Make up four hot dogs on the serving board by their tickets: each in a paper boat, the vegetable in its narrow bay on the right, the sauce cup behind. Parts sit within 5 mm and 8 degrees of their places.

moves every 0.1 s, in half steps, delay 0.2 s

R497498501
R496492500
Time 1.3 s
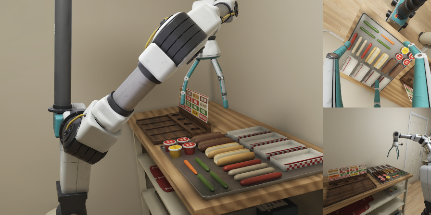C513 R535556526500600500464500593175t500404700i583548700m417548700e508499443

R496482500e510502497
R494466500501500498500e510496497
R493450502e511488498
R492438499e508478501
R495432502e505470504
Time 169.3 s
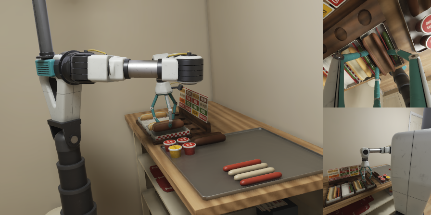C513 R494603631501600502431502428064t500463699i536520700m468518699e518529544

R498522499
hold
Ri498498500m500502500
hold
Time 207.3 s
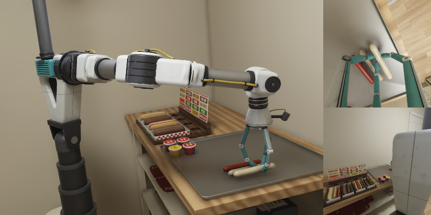C513 R569608505500600500430500429020t500485698i517511699m487506698e482518484

R496456500
hold
hold
hold
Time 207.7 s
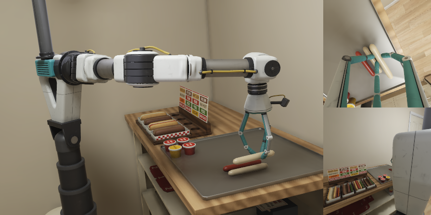C513 R569598505500600500430500429020t500485698i518510699m487507698e481517483

Ri488493497m507496498
R497494503
R490482515
R482468532t500505499i488492496m507500498
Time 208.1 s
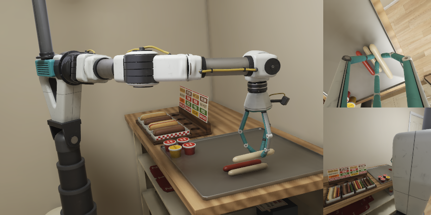C513 R569598505500600500430500429020t500485698i518510700m487505698e481517483

R465464559499500497500
R449468583e488502491
R436478606501500496500i489492496m507501499e486500491
R428486620502500494500e488504491
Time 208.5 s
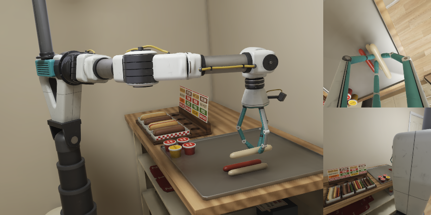C513 R566594511500600500430500429019t500485698i517511700m488504698e480516482

R424490627502500494500e493502495
R423492629502500494500i489491496m508501498e500500500
R423494629504500495500e507500505
R423494629505500493500e514504509
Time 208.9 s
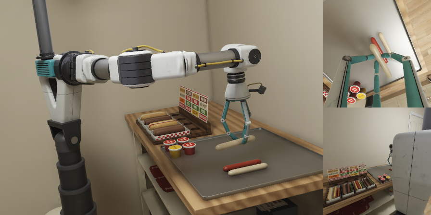C513 R555592530504600500430503429019t500486698i517511700m488505698e478516480

R422494631505500493500e520508514
R422492631503500493500i488493496m506498498
R420494630503498493500
R423494629503498493500
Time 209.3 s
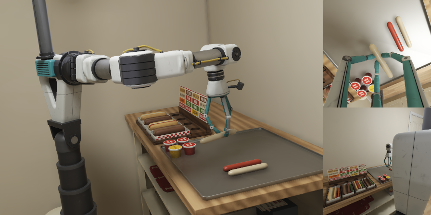C513 R544592551508600502430507429019t500486698i518510700m489505698e481517483

R422494631
R423494629502500494500
R422494631502500494500
R423494629503500493500
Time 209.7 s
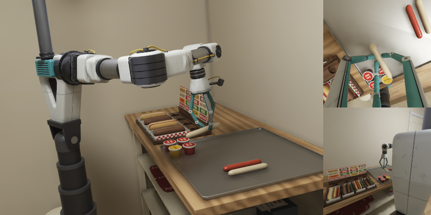C513 R532591572512599503431510429019t500486698i518511700m488504698e490519490

R421494628505500493500i489492496m507500498
R421492628505500493500
R420494630505500493500e573514611
R423494629503500493500
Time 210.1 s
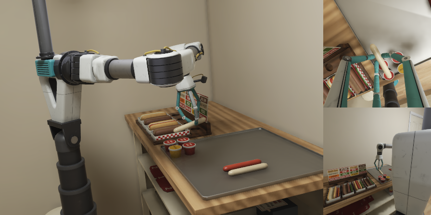C513 R521591593516599504431514429019t500486698i518511700m488504698e502522505

R423496629503500493500
R424498625502500494500
R431510613502500494500
R441520598
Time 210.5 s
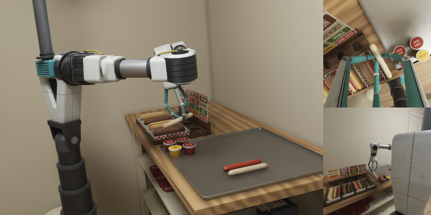C513 R509590614520598506432518429019t500486698i518511700m488505698e514524528

R458530565i489491496m508501498
R475534538
R488528515
R493518506i488493496m506498498
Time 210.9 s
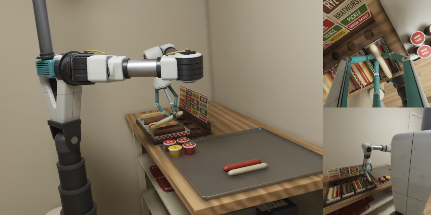C513 R501594630522597506432520429019t500486698i518510700m489505698e518527544

R495508502
R496504500
hold
hold
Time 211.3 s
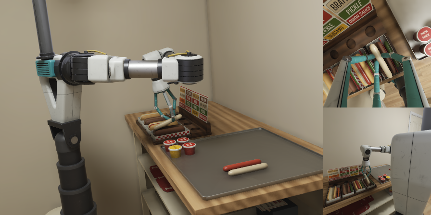C513 R500597631522597506432520429019t500486698i518511700m488504698e518529545

hold
hold
hold
R498508499497496503500i489492496m507500498
R500520500495492509500
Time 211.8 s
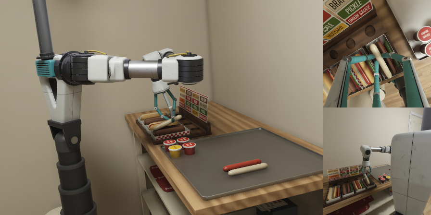C513 R500597631522597507432520429019t500486698i518511700m488504698e518529545

R500528500495492509500
R500526500
R498518499
R496508499
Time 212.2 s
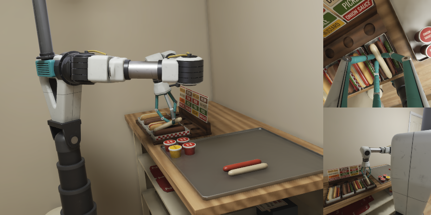C513 R500601631518598505434515426019t500486698i518510700m488505698e518530545

hold
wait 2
Rt500502499i494496498m504500499
Rt500501500i500500501m500500501
Rt500499500i501500500m499501500
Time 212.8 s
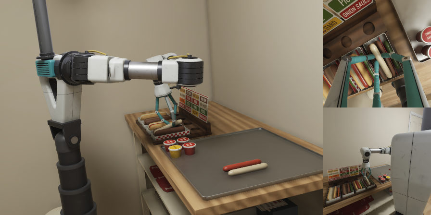C513 R500603630518598505434515426019t500486698i518511700m488505698e518531544

Rt500498500i501500500m499501500
Rt500497500i501500499m498501499
Rt500497500i502501499m497502500
Rt500493501i505503499m492506501
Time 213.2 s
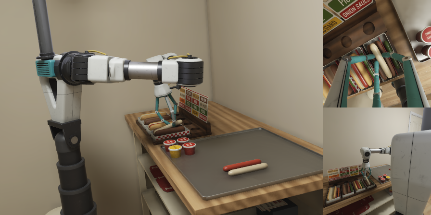C513 R500603630518598505434515426023t500484698i520512701m487505699e518531544

Rt500493501i503502500m492506501
Ri501500500m494505501
Rt500497500i499499499
R498488499
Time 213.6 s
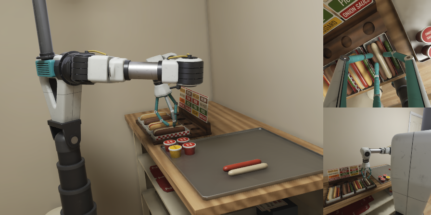C513 R500603630518598505434515426038t500476699i524514700m479511699e518531544

R498472499t500499500i499500500
R506458485m500501500
R519452460
R537460431
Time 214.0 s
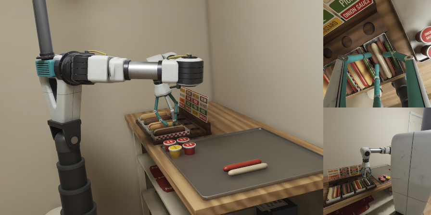C513 R500601630518598505434515426039t500474699i523513699m478512700e518530544

R552474402499500502500e465472373
R562486387499500504500
R567496380498500506500
R570500379498502506500
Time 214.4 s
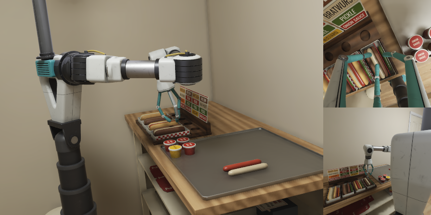C513 R506595619517598505434515426039t500474699i523513700m478513700e514525527

R570502377498502506500
R570502377498502506500
R569502376498502506500
R570502377498502506500
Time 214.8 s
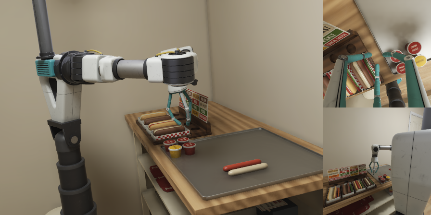C513 R518595599514599504433512427039t500474699i523513700m478513700e503523506

R570502377498502506500
R571502375498502506500
R570500377498502506500
R570502377498502506500e446490450
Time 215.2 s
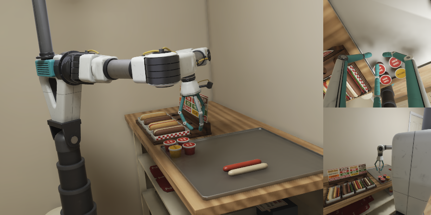C513 R529596579510599503432509427039t500474699i523513700m478513700e492519492

R570502377498502506500
R570502377498500506500
R570502377498500506500
R569502376498502506500
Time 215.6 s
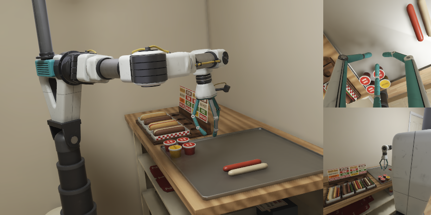C513 R541597559506600502431506428039t500474699i523513700m478513700e484517485

R569502376498502506500
R570502377e495500496
R568504378499502504500e502506501
R565508386497502503500
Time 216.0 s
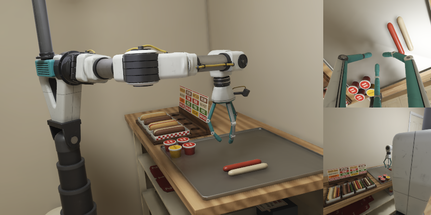C513 R552598539502600501431502428039t500474699i523513700m478513700e481516483

R556516397
R543522420
R527526446
R515524472
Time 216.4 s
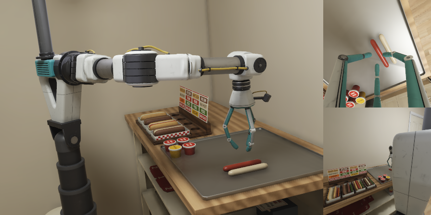C513 R563600521500600500430500429039t500474699i523513700m478513700e482517483

R505518487
R502510494
hold
hold
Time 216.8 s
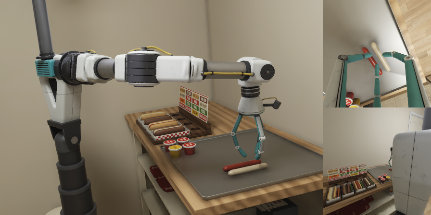C513 R566604515500600500430500429039t500474699i523513700m478513700e482517484

R496498500
hold
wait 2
R497512501
R496526500
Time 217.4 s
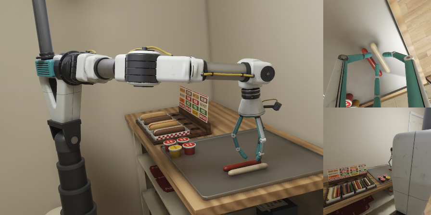C513 R566605515500600500430500429039t500474699i523513700m478513700e482517484

R496538500502500501500
R496542500
R496538500
R497530501
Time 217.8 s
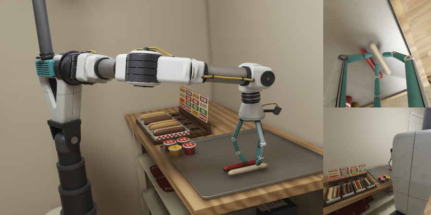C513 R566610515500600500430500429039t500474699i523513700m478513700e483518484

R497518501
hold
hold
hold
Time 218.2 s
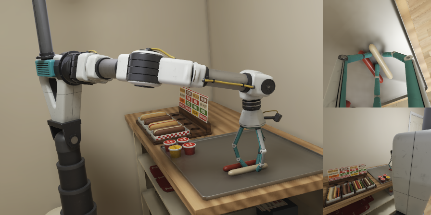C513 R566614515500600500430500429039t500474699i523513700m478513700e484518485

hold
Rt500505500i495497500m505497500
Rt500510500i491495500
Rt500505500i495497500
Rt500499500i500499500m505497500
Rt500503499i495496498m504498499
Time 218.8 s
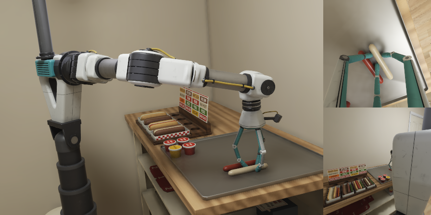C513 R566615515500600501430500429029t500480699i518511700m482511700e484518485

Rt500508498i489494496m509495497
Rt500509498i487493496m510495496
Ri487492496
R497490501i487491496m508499498
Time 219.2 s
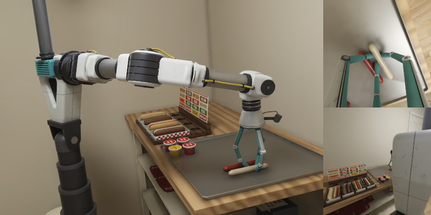C513 R566615515500600501430500429023t500483699i517511700m485507699e484518485

R497476501i489492496
R497456501m508501498
R496436500i489491496
R496422500
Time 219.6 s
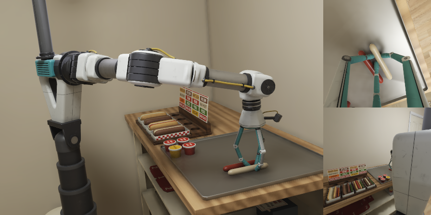C513 R566613515500600501430500429021t500484699i517510700m486506698e483518485

R496418500e497502497
R496432500i487493496m506502499
R496456500
Rm505504500
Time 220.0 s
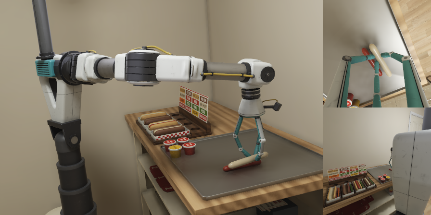C513 R566602515500600501430501429019t500485698i518509700m489505697e482517483

hold
hold
Ri487491495
R497500501
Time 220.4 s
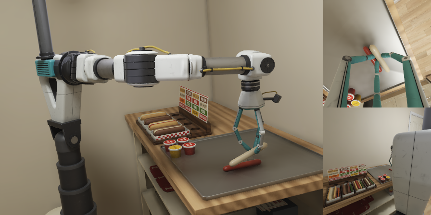C513 R566598515500600501430500429019t500486698i518510700m489506698e481517483

R497512501
R497530501
R497548501
R497558501
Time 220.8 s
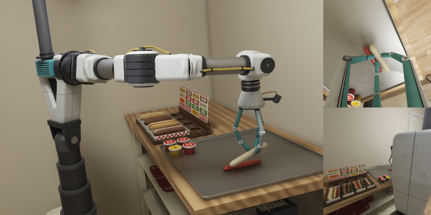C513 R566599515500600501430500429019t500486698i518510700m489506698e482517483

R496554500
R496544499
R496526499
hold
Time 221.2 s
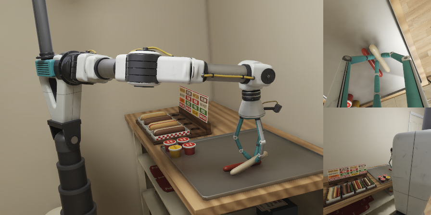C513 R566608515500600500430500429019t500486698i518509700m489506698e483518484

hold
hold
hold
Rt500502500i493496498m502502500
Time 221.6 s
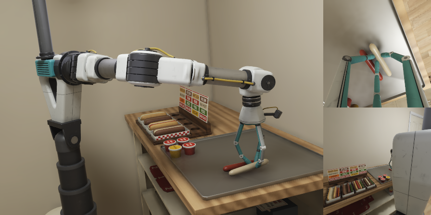C513 R566611515500600500430500429019t500485698i518509700m489506698e483518485

Rt500501500i500500501m500500501
Rt500499500i501500500m499501500
Rt500498500i501501500m498501500
Rt500497500i501501499m498502499
Rt500492500i505504499m491505500
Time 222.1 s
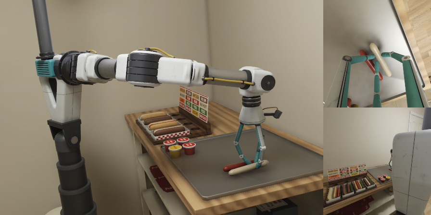C513 R566611515500600500430500429021t500485699i519509700m488506698e483518485

Rt500492500i503503499m491506501
Rt500494501
Rm497502501
hold
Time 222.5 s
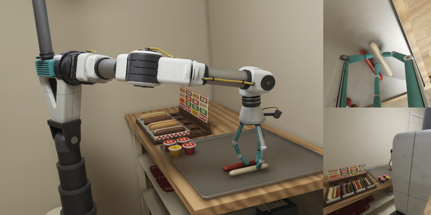C513 R566611515500600500430500429037t500476699i523513699m480511699e483518485

Rt500499500
hold
Ri499500500
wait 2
R499504497
R501512496498500499500
R502516494
R501516498
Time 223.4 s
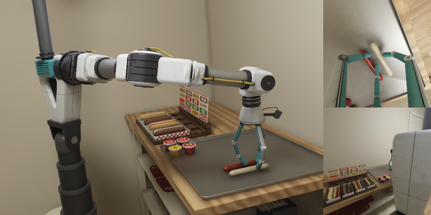C513 R567612514500600500430500429039t500474700i522513699m478513699e483518485

R498510499
hold
hold
hold
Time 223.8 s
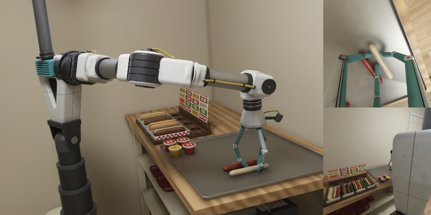C513 R567614514500600500430500429039t500474700i522513699m478513699e484518485

hold
Rt500506500i496497500m504498500
Rt500511500i491495500m508495500
Rt500504499i495497499m505497499
Rt500507498i490494497m510494497
R496490500t500506497i489493496m509496497
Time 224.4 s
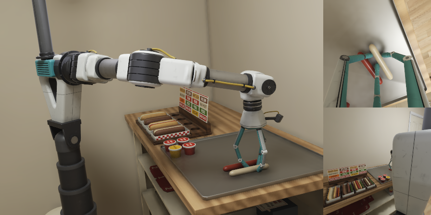C513 R567614514500600500430500429027t500481700i518511700m483509699e484518485

R496476500t500507498m509497498
R496456500t500506499i488492496m507499499
R496436500m507500499
R497422501i489492496
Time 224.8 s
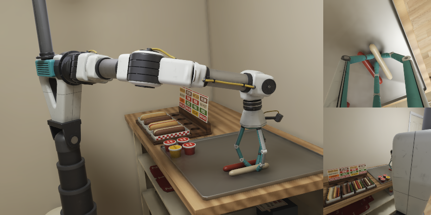C513 R567613514500600500430500429022t500484698i517510699m486506698e484518485

R496418500m507501498e497502497
R496432499
R496456500
hold
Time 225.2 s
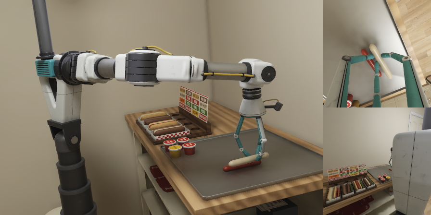C513 R567601514500600500430500429021t500484699i518510699m487507699e482517484

Ri489494496m507497497
hold
hold
R491482514
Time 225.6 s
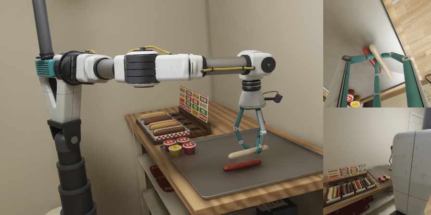C513 R567598514500600500430500429021t500484698i517510699m487506698e482517484

R484468530m507500498
R469462559
R457468584
R446478608i490492497
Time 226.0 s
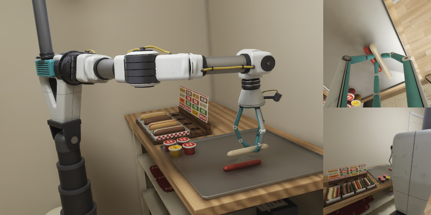C513 R566595516500600500430500429020t500484698i517510699m487505698e482517483

R440486623501500498500
R436490630
R434494633503500497500t500504498i488492496m506501499
R432494633503500497500e525514518
